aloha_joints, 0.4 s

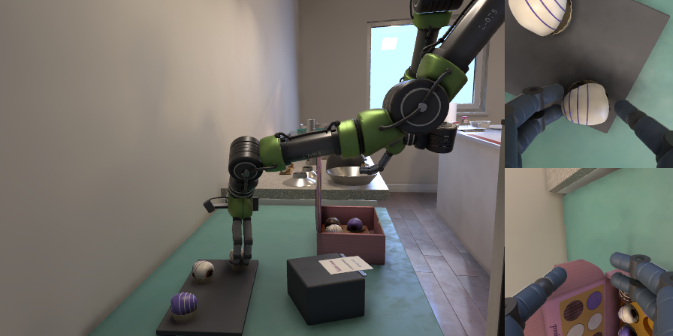R joints -83 -45 121 -94 -96 -83, 309 -196 196, 78 -25 -57, -58 4 -81, 44, tips 0 -31 146, 12 29 147, -12 30 147. L joints -6 29 51 33 -67 97, 653 123 42, 6 12 -99, 23 -97 -11, 51, tips 0 35 145, 12 -33 146, -12 -34 147. Torso joints 786. Base. Camera 567 939 394, 6 -98 -18, -100 -5 -4
[-0.104, 0.502, 0.897, 0.580, -1.177, 1.700, 0.41, 0.000, 0.035, 0.145, 0.012, -0.033, 0.146, -0.012, -0.034, 0.147, -1.441, -0.787, 2.112, -1.634, -1.674, -1.446, 0.35, 0.000, -0.031, 0.146, 0.012, 0.029, 0.147, -0.012, 0.030, 0.147, 0.786, 0.000, 0.000, 0.000]

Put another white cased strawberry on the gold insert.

[-0.104, 0.502, 0.897, 0.580, -1.178, 1.700, 0.29, 0.000, 0.027, 0.145, 0.012, -0.025, 0.146, -0.012, -0.025, 0.147, -1.440, -0.787, 2.112, -1.634, -1.673, -1.446, 0.35, 0.000, -0.032, 0.146, 0.012, 0.030, 0.146, -0.012, 0.030, 0.147, 0.786, 0.000, 0.000, 0.000]
